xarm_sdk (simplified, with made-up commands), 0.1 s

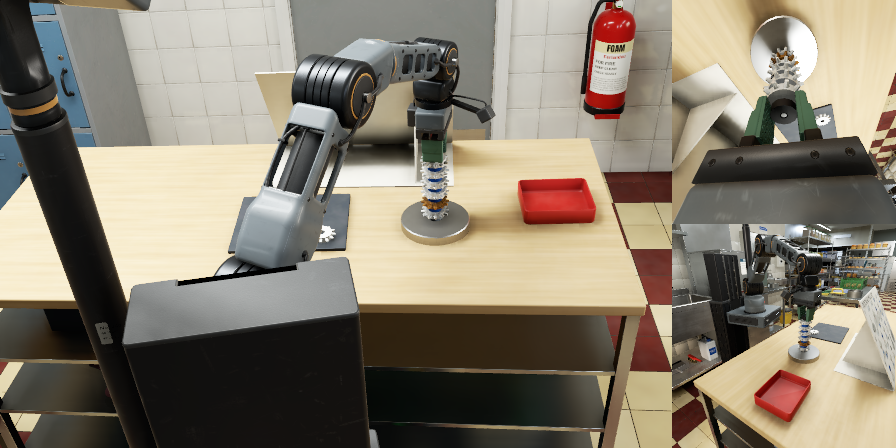R 504 -342 1016, 0 -1 -100, -92 39 0, 29. Base. Camera -736 -67 1747, 82 -5 -57, -11 -99 -8
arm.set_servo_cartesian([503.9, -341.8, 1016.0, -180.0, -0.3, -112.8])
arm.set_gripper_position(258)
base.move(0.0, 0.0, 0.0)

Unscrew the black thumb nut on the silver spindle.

arm.set_servo_cartesian([503.5, -342.7, 1015.9, -180.4, -0.1, -82.3])
arm.set_gripper_position(169)
